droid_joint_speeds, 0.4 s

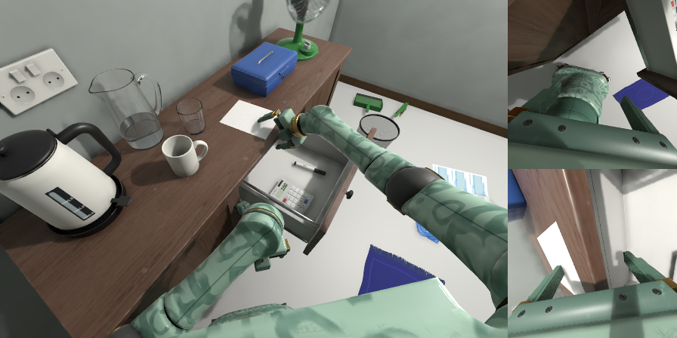R joints 51 23 -42 55 85 -50 59, 677 -172 192, 52 52 -67, -47 -48 -74, 110. L joints 19 -4 -59 103 64 -146 119, 281 -48 164, 0 0 -100, 0 -100 0, 110. Torso joints 293. Camera 155 -13 742, 57 -11 -82, -19 -98 0

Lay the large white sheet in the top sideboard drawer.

[-0.36, 0.28, 0.19, 0.40, 0.23, 0.15, -0.28, 0.00, 0.00, 0.00, 0.00, 0.00, 0.00, 0.00, 0.00, 0.00, 0.000]
